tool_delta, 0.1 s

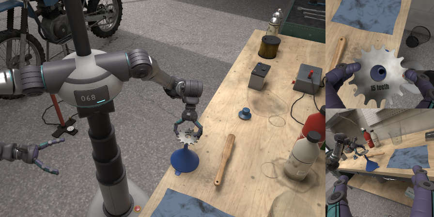R -306 618 482, 97 21 8, 1 29 -96, 83, tips 0 -50 96, 8 49 97, -8 49 97. L 87 716 646, -10 82 -56, -96 7 26, 60, tips 0 38 88, 8 -27 85, -8 -40 91. Camera 866, 0 67 74, 100 0 0

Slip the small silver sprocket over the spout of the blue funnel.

R500500500 L502503501499501501485t500492497i500500500m500510496
